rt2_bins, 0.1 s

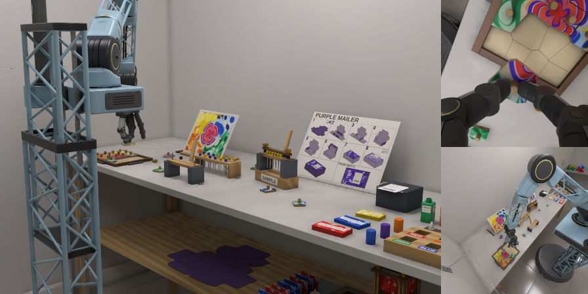R 432 483 125, 0 -1 -100, 86 51 -1, 7, tips 0 -17 176, 30 95 176, 0 13 178, -30 95 176. Camera -823 -1824 583, 61 77 -19, 79 -62 0

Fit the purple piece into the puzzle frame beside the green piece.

0 127 141 118 128 128 131 255 128 128 128 128 128 128 128 128 128 128 128 128
